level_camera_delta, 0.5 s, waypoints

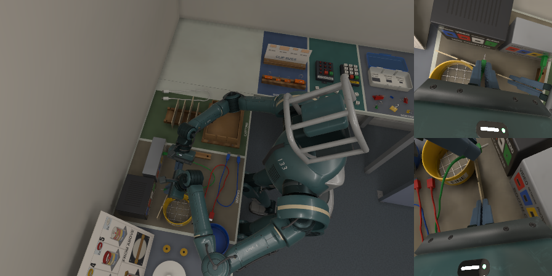R -84 1168 493, -20 81 -55, -94 0 34, 2. L -118 1132 402, -51 86 9, 18 0 98, 10. Base. Camera 1221, 3 87 50, 100 -4 0

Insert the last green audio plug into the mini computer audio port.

R511499499499505500498 L474511517500499500490 B500500500
